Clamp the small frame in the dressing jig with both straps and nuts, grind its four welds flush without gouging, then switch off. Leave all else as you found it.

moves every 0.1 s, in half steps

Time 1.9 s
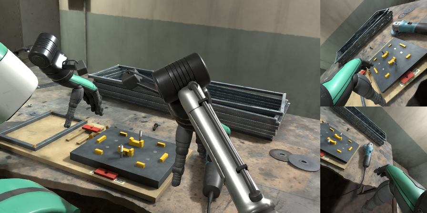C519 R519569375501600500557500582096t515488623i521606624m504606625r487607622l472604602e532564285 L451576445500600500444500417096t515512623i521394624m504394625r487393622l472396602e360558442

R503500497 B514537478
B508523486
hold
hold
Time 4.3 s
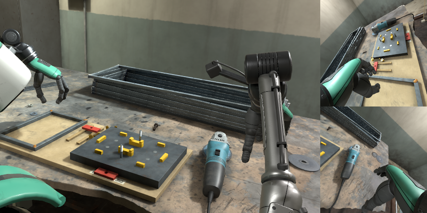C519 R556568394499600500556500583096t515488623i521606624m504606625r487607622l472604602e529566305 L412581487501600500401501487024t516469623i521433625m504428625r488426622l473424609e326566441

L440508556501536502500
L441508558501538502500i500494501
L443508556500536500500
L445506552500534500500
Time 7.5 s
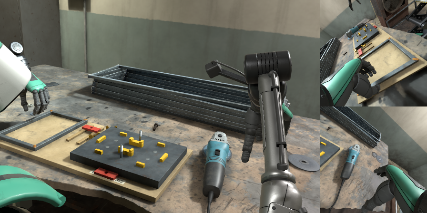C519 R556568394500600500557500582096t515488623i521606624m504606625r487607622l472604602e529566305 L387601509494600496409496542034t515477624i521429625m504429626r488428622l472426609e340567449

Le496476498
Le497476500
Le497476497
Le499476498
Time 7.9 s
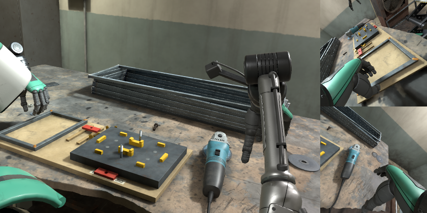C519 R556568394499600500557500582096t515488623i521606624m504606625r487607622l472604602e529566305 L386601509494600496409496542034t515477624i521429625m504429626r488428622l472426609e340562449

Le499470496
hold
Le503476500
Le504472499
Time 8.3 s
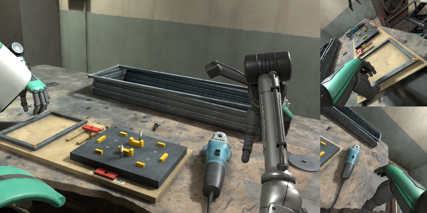C519 R556568394499600500557500582096t515488623i521606624m504606625r487607622l472604602e529566305 L387601509494600495409496542034t515477624i521429625m504429626r488428622l472426609e340557448

Re500502500 Le506470498
Re500498500 Le507472496
Le510470497
Le510472497
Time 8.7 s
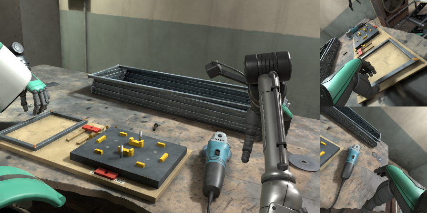C519 R556568394500600500557500582096t515488623i521606624m504606625r487607622l472604602e529566305 L387601509494600496409497542034t515477624i521429625m504429626r488428622l472426609e341551447

Le512474498
L497500500
hold
hold
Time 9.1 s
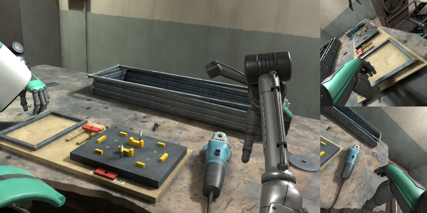C519 R556568394499600500557500582096t515488623i521606624m504606625r487607622l472604602e529566305 L386601509494600496409497542034t515477624i521429625m504429626r488428622l472426609e342548447

hold
hold
L500518497498498501500t500496501i500503501m500504500r500504500l500504500
L502534496
L502538496t500499500i500499500m500501500
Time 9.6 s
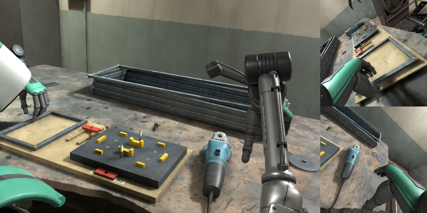C519 R556568394499600500557500582096t515488623i521606624m504606625r487607622l472604602e529566305 L387604508493600495409496542029t515475625i521431626m504432626r488431622l472429609e342549447

L502530499t500499500i500502500m500501500e492518499
L500516500
L499506498t500499500
hold
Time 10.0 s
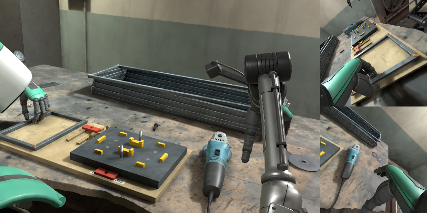C519 R556568394500600500557500582096t515488623i521606624m504606625r487607622l472604602e529566305 L387609508494600495409496542027t515474625i521433626m504432626r488432622l472430609e341551447

hold
hold
hold
R500500500 L500502500
L500506500
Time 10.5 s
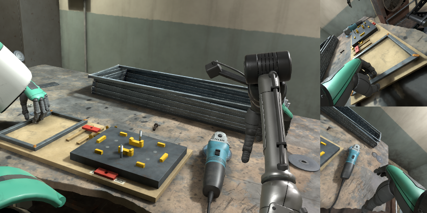C519 R556568394499600500557500582096t515488623i521606624m504606625r487607622l472604602e529566305 L387609508494600495409496542026t515474625i521433626m504433626r488432622l472430609e341551447

L500510500
L500510500
L500500500
L498498501
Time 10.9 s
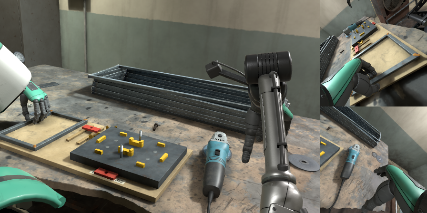C519 R556568394499600500557500582096t515488623i521606624m504606625r487607622l472604602e529566305 L387609508494600495409497542026t515474625i521433626m504434625r488432622l472430609e341552448

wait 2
Lm500499501
Lm500499500
Lt500497500i500503500m500501500r500502500l500502500
L499504498t500494500i500506500m500505500r500505500l500505500
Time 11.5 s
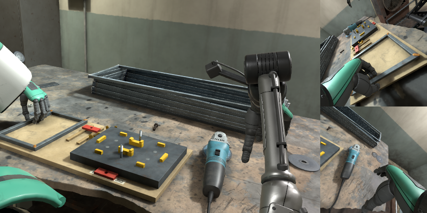C519 R556568394499600500557500582096t515488623i521606624m504606625r487607622l472604602e529566305 L387609508494600495409496542024t515472625i521434626m504433625r488433622l472431609e341552448

L499508498i500506500r500505500l500505500
L497508500t500495500i500507500m500505500r500505500l500505500
Lt500495500i500507500m500504501r500505500l500506500
Lt500500499i500507500m500504501r500505500l500506500
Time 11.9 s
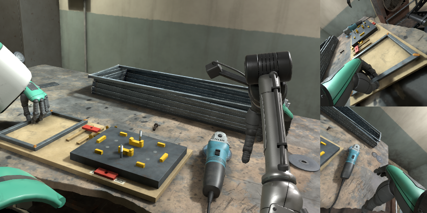C519 R556568394499600500557500582096t515488623i521606624m504606625r487607622l472604602e529566305 L387609508494600495409497542012t515467625i521441627m504440625r488440622l472438609e341552448

Li500503499m500505500r500505500l500506500
Lm500505500r500505500l500506500
Lt500499500m500505500r500506500l500506500
Lt501486496i499509497m500502499r500502499
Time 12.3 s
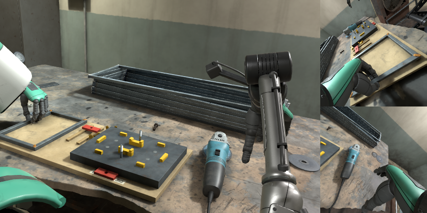C519 R556568394499600500557500582096t515488623i521606624m504606625r487607622l472604602e529566305 L387609508494600495409497542012t515471625i521444625m504444625r487445622l472446610e341552448

L496504501t504468487i499518493m500505497r500505498e494510502
Lt506454475i498525488m500509495r501507497e496510501
L498502501t506455474i498526487m501510494r501507497
L498500501m501511495l500501500e496506501
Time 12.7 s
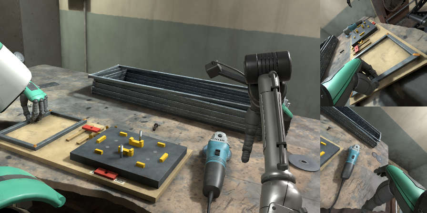C519 R556568394500600500557500582096t515488623i521606624m504606625r487607622l472604602e529566305 L387610508494600495409497542008t515467624i521445626m504444624r487444622l472447609e340553448

Li497527486e496508501
L500498500
Re499500498 L500496500t506456475e497506500
L497484500499500496500e496510501
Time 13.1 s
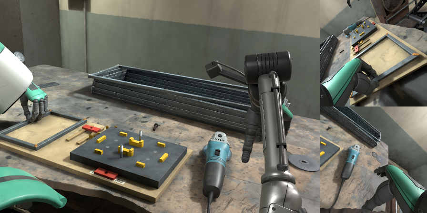C519 R556568394499600500557500582096t515488623i521606624m504606625r487607622l472604602e529567305 L387609508494600495409497542008t515467624i521445626m505444625r487444622l472448609e340555448

L494468502496500493500e499510498
L490454503495498488500e500508503
L491440505494498487500e504510505
Re499494496 L493436501494496484500t505458476i497530484m500512493r501508496e499502498
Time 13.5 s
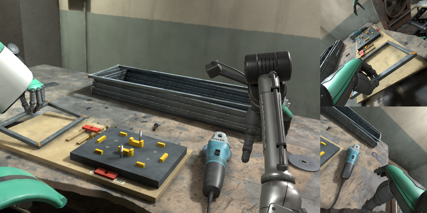C519 R556568394499600500557500582096t515488623i521606624m504606625r487607622l472604602e529567306 L385599509502600491409506541007t517465623i522442627m504443626r487444622l472448609e340557448

L496440495494492484500
L504436489493482482500t503460477i497533482m501513492
L509436482493472482500
L519440476496466483500t502461478i497534481m501513493r501506498
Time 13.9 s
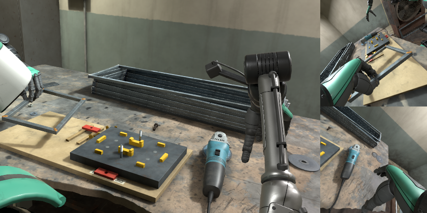C519 R556568394499600500557500583096t515488623i521606624m504606625r487607622l472604602e529566305 L387587506515598489405517527007t518464623i521441627m505443625r487445621l472448609e334556445

L530448467497466484500
L548464454495464488500
L566480441498464494500t500462479
L578492434499462496500
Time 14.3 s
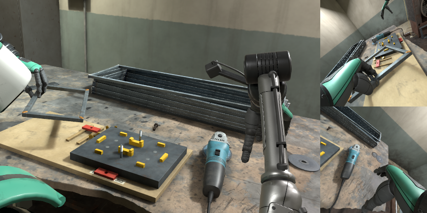C519 R556568394499600500557500582096t515488623i521606624m504606625r487607622l472604602e529566305 L398581497522597492403522502007t518464623i521441627m504443625r487446622l472448609e322560438

L581494431502462496500
L582496430502462496500
L582496430500462497500
L582496430499462496500
